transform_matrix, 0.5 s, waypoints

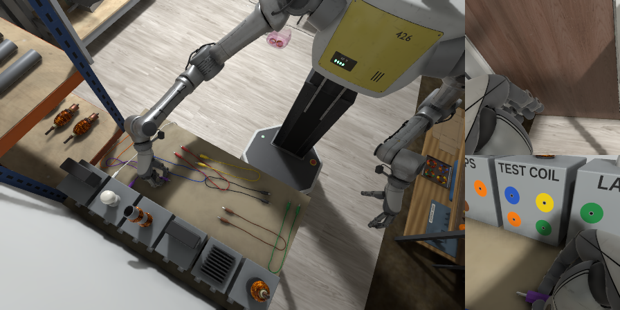R 613 -427 803, -9 52 -85, 99 16 0, 0, tips 18 39 122, 19 62 123, 7 48 75, -11 44 66. L 332 326 848, 12 -17 -98, -82 -58 0, 104, tips 9 10 133, 25 -112 135, 7 -113 135, -11 -113 131. Base. Camera 763 -117 1720, -38 -12 -92, -48 88 8
right matrix: -0.140 0.986 -0.087 0.613 0.838 0.164 0.520 -0.427 0.527 0.000 -0.850 0.803; gripper: 0.000; thumb: 0.018 0.039 0.122; index: 0.019 0.062 0.123; middle: 0.007 0.048 0.075; ring: -0.011 0.044 0.066
left matrix: 0.562 -0.818 0.120 0.332 -0.800 -0.575 -0.171 0.326 0.209 0.000 -0.978 0.848; gripper: 0.104; thumb: 0.009 0.010 0.133; index: 0.025 -0.112 0.135; middle: 0.007 -0.113 0.135; ring: -0.011 -0.113 0.131
base: 0.000 0.000 0.000

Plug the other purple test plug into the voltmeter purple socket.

right matrix: -0.140 0.986 -0.087 0.614 0.838 0.164 0.520 -0.431 0.527 0.000 -0.850 0.816; thumb: 0.018 0.047 0.119; index: 0.020 0.054 0.119; middle: 0.007 0.048 0.070; ring: -0.011 0.045 0.061
left matrix: 0.563 -0.818 0.120 0.332 -0.800 -0.575 -0.172 0.326 0.209 0.001 -0.978 0.848
